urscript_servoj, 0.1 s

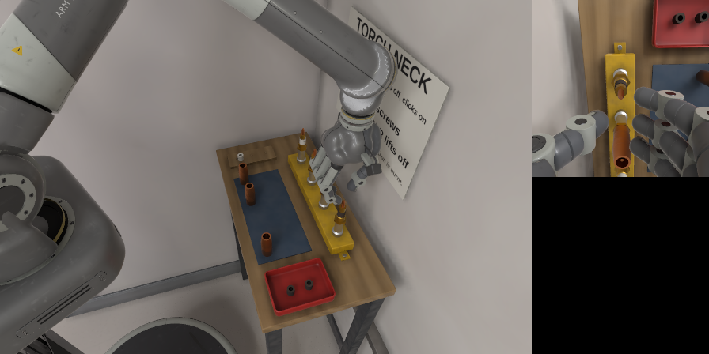R joints -21 58 -58 100 39 69 134, 588 -193 1047, 0 1 -100, -83 55 1, 24, tips 0 -25 176, 30 22 178, 0 23 178, -30 22 178. Torso joints 937. Base. Camera 126 -442 1611, 47 50 -73, 71 -71 -3
servoj([-0.3634, 1.0062, -1.0209, 1.7398, 0.6774, 1.2028, 2.3469])
rq_move(214)
set_thumb([0.000, -0.025, 0.176])
set_index([0.030, 0.022, 0.178])
set_middle([0.000, 0.023, 0.178])
set_ring([-0.030, 0.022, 0.178])
set_torso([0.937])
set_base([0.000, 0.000, 0.0000])

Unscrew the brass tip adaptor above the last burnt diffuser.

servoj([-0.3290, 1.0561, -0.9970, 1.7509, 0.7450, 1.1543, 2.3475])
rq_move(213)
set_thumb([0.000, -0.025, 0.177])
set_index([0.030, 0.022, 0.177])
set_middle([0.000, 0.022, 0.178])
set_ring([-0.030, 0.022, 0.177])
set_base([0.000, 0.000, -0.0004])
